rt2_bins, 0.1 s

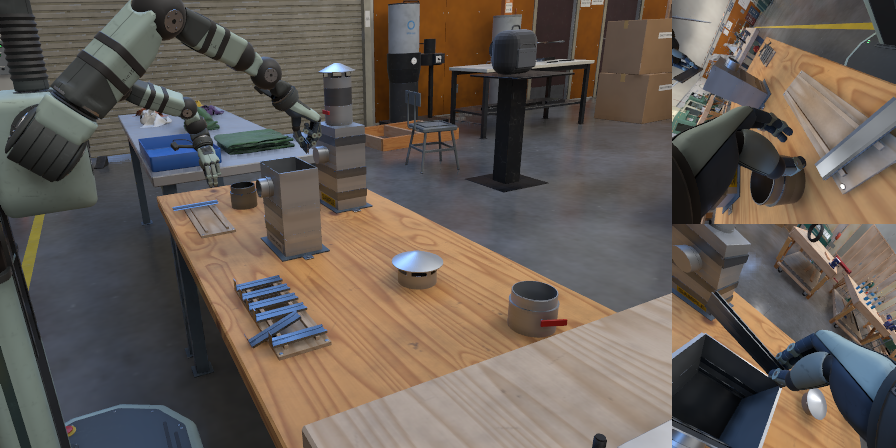R 613 -29 275, -1 17 -99, 100 -9 -2, 0, tips 13 33 105, 20 45 106, 5 45 105, -9 36 47. L 458 430 92, 6 -5 -100, -6 100 -6, 32, tips 12 -16 104, 20 -62 106, 6 -61 105, -8 -34 55. Base. Camera 149 -1202 521, 39 85 -34, 90 -43 -4

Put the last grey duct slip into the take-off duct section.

0 130 126 122 127 128 130 255 128 128 128 128 128 128 128 128 128 128 128 128 129 133 121 130 133 125 153 128 128 128 128 128 128 128 128 128 128 128 128 128 128 128
